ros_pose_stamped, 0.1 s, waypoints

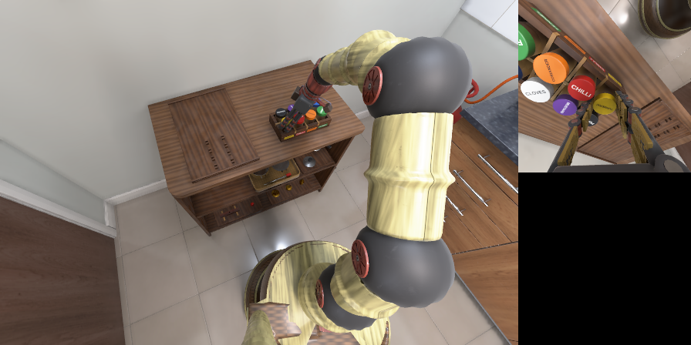R 645 63 841, 13 31 -94, -92 40 0, 43. Camera 42 190 1536, 47 -1 -88, -2 -100 0
pose: {position: {x: 0.6448, y: 0.0631, z: 0.8408}, orientation: {x: -0.542, y: 0.823, z: 0.095, w: 0.143}}
gripper: {position: 0.0435}

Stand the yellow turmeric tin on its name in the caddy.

pose: {position: {x: 0.6446, y: 0.0635, z: 0.8396}, orientation: {x: -0.537, y: 0.827, z: 0.095, w: 0.140}}
gripper: {position: 0.0557}
